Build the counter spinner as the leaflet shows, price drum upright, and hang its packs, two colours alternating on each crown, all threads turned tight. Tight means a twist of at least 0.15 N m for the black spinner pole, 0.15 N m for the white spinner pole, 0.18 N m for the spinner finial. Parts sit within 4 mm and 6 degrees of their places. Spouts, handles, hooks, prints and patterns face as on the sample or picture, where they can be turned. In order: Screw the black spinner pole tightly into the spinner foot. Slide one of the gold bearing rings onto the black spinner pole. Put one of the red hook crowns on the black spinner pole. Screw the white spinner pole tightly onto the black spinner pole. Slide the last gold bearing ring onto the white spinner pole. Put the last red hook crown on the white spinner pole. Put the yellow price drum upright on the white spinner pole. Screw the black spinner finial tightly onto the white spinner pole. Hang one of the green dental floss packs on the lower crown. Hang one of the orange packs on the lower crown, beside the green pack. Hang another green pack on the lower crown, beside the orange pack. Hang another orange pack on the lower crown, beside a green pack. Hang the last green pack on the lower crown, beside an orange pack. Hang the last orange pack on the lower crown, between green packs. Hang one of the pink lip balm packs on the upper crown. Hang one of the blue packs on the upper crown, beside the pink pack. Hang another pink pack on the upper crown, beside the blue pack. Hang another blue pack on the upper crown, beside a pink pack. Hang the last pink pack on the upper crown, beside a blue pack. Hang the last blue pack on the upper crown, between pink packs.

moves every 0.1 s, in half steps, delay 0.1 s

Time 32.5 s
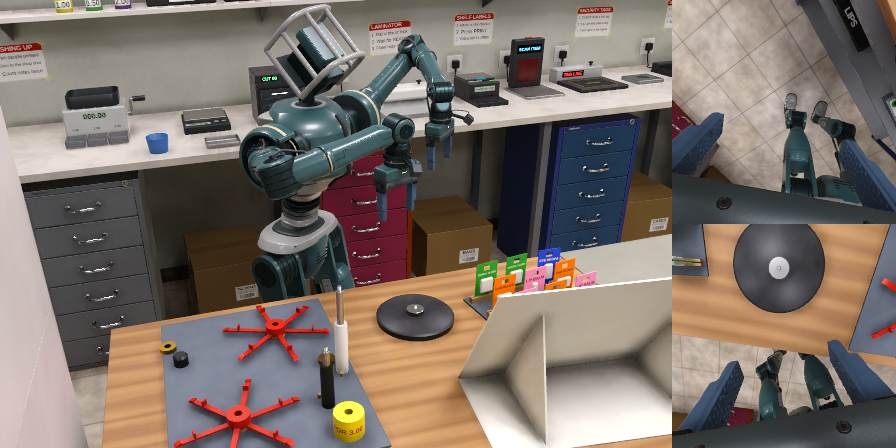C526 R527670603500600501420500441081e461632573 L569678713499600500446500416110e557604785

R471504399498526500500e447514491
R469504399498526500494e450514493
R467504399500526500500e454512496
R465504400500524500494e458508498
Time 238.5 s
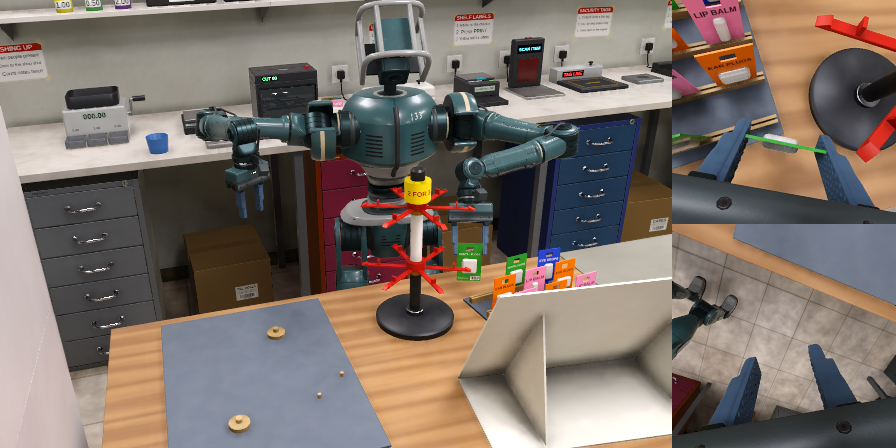C526 R436676627500600500435500424046e402635693 L574703611492585448401500515062e646648669

L472504516500536500500
L472504516502536500500
L474502517502536500500
L474502517500536500500
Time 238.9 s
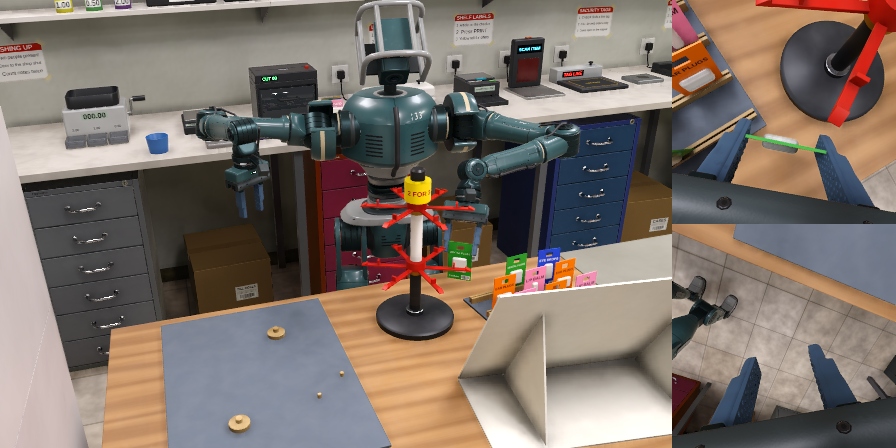C526 R436676627500600500435500424046e402635693 L568704615478585453409499541062e648648671

L476502517500536500500
L480502513500530500500
L485502510500520500500
L491502505500510500500
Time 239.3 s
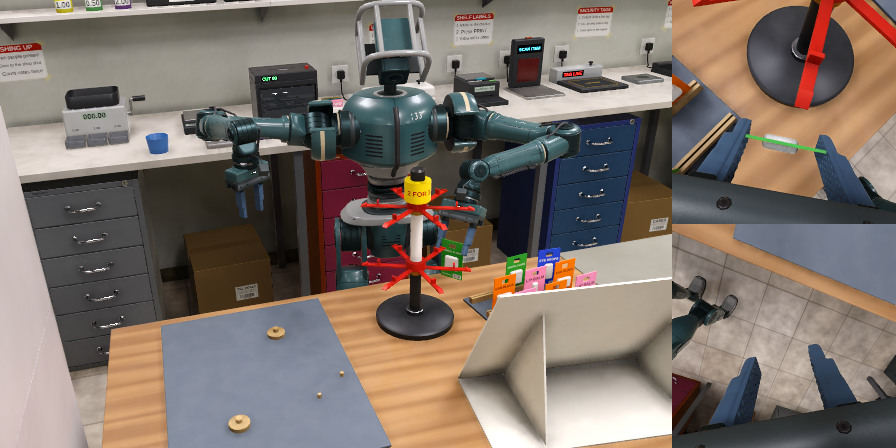C526 R436676627500600500435500424046e402635693 L563704618468585459421500561062e649648672

hold
L500500500
hold
L498498498
L488488486
Re500502500 L477480475500502500500e477482475
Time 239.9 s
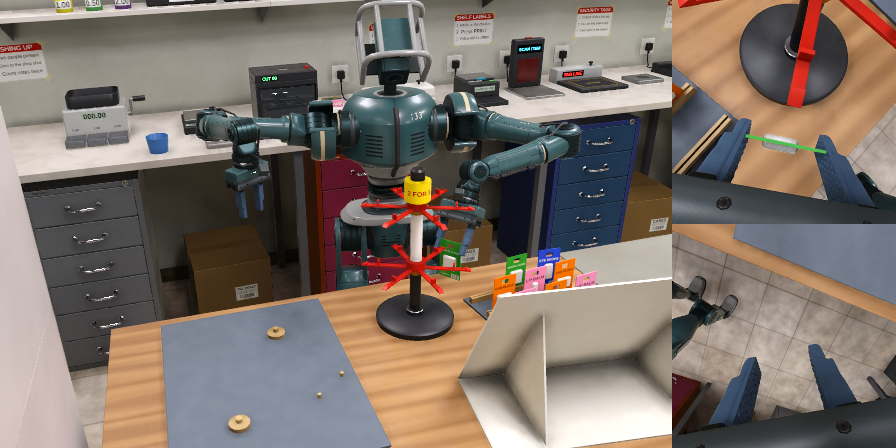C526 R436676627500600500435500424046e402635693 L563704618466585460423500563062e648649672

L474484468
L476492470
L475498472
L477500475500498500500
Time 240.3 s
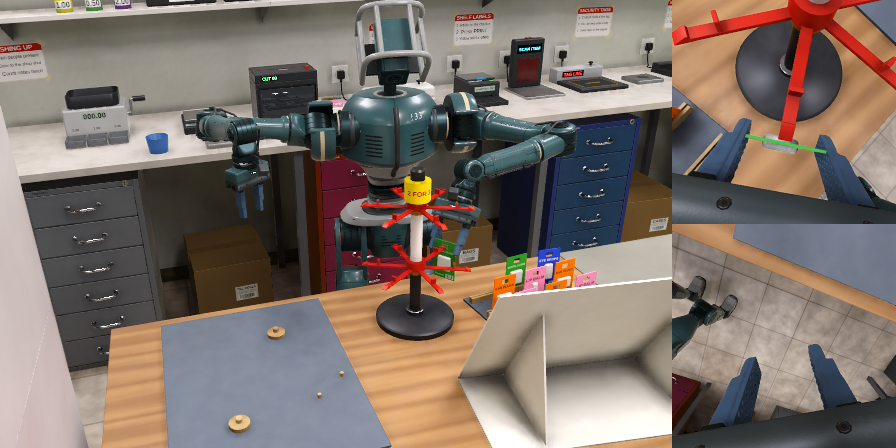C526 R436676626500600500435500424046e402636692 L558701612466585460423499564062e643646666

L482502483500496500500
L485502492500492500500
L488502500500488500500
L487502506498482500500
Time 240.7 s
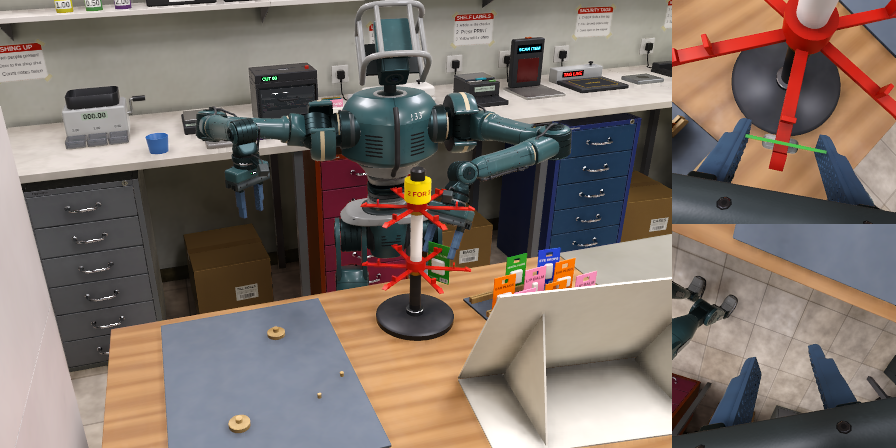C526 R436676626500600500435500424046e402636693 L553702608467585459421499562062e639646662

L481500509498476500500
L476500513500470500500
L474500513500466500500
L472500512500464500500
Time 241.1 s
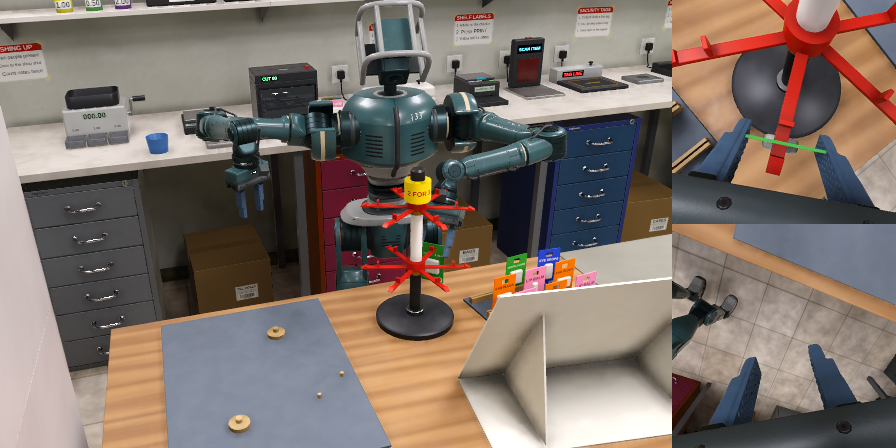C526 R436676627500600500435500424046e402636693 L549702610475585454412500547062e634646659

L470498510500462502500
L471498508498462502500
L469500508498462500500
L469500506500462500500
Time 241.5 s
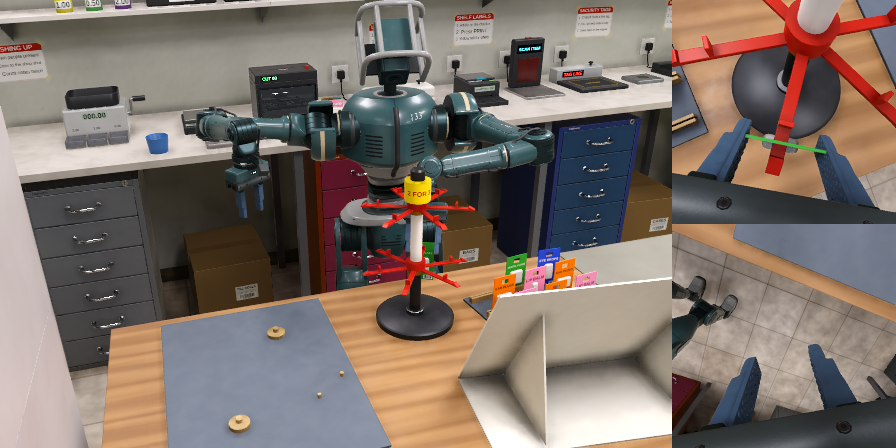C526 R436676627500600500435500424046e402636693 L543702613488585449402500522062e623647653

L467500502500464500500
L468500500500464502500
L468498498500462502500
L470498496500462500500
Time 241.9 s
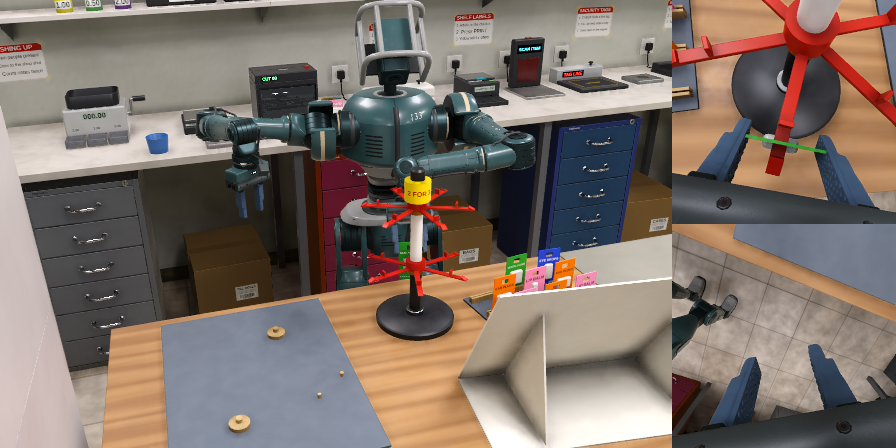C526 R436676627500600500435500424046e402636693 L536702613503585448400500494062e609647648

L471500494500464500500
L471500492498466500500
L477500493498472500500
L485500494500480500500
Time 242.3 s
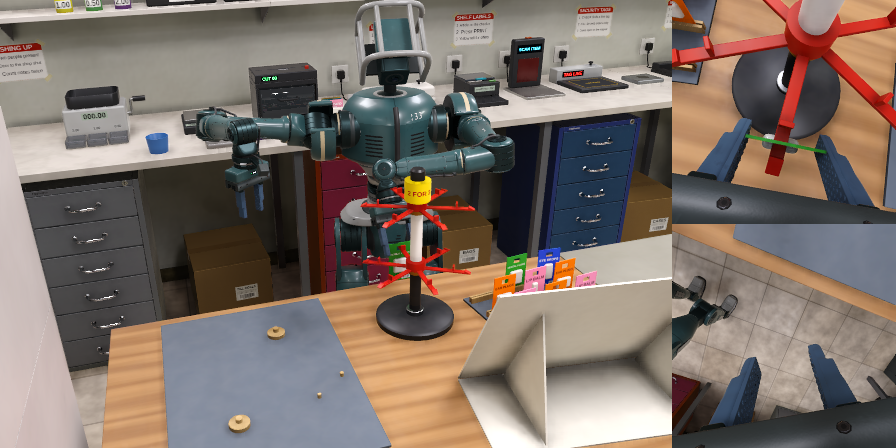C526 R436676627500600500435500424046e402636693 L530702612517585451406500467062e595648646

L492500497
L498500500500498502500
hold
L500500500500500500500
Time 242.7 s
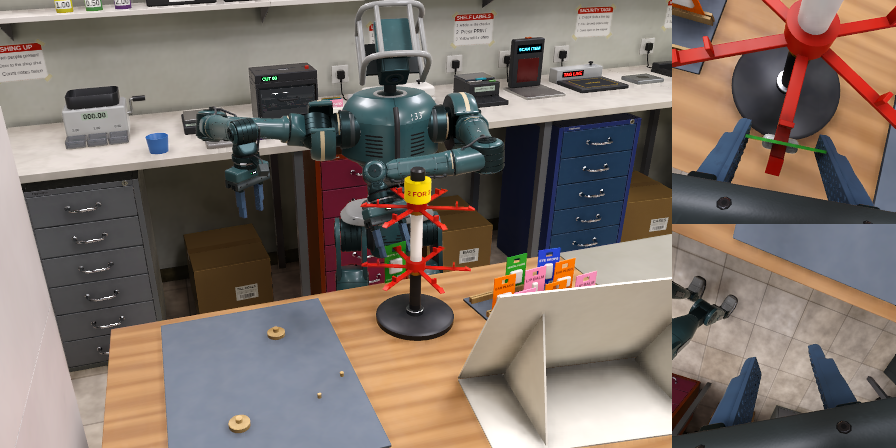C526 R436676627500600500435500424046e402636693 L528702611521585452409500459062e590649645

hold
hold
L502502500500502500500
L504504501500504500500
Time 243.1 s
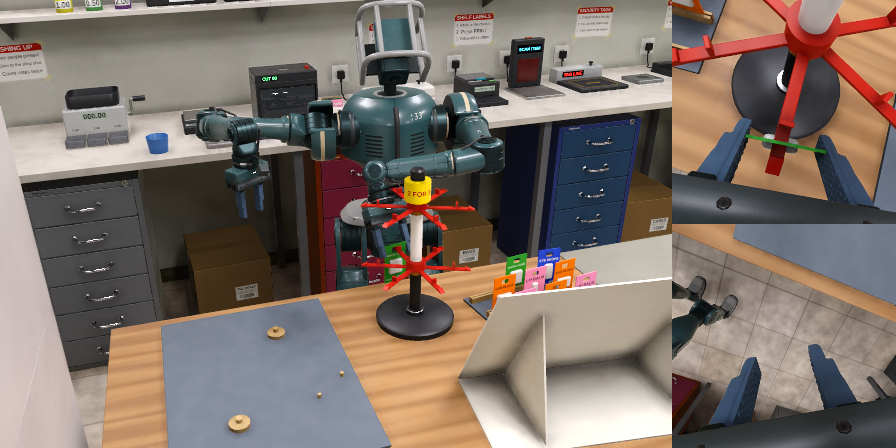C526 R436676627500600500435500424046e402636693 L528702611521585453409500458062e590649645

L504506501500504500500
L504506501500504500517
L502504500
hold
